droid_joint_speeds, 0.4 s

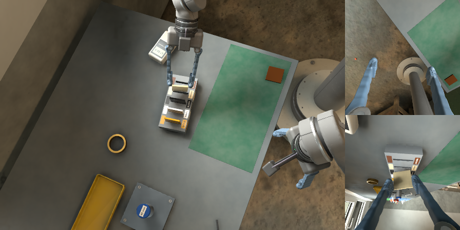R joints 53 27 -58 72 89 -61 156, 698 -72 86, 37 56 -74, -91 39 -17, 48. L joints 60 49 -62 106 116 -124 95, 504 260 155, 0 0 -100, 0 -100 0, 124. Camera 724 305 962, 4 -31 -95, -94 31 -14

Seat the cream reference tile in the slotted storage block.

[-0.04, 0.01, 0.02, -0.03, 0.04, 0.09, 0.18, 0.66, 0.00, 0.00, 0.00, 0.00, 0.00, 0.00, 0.00, 0.00]
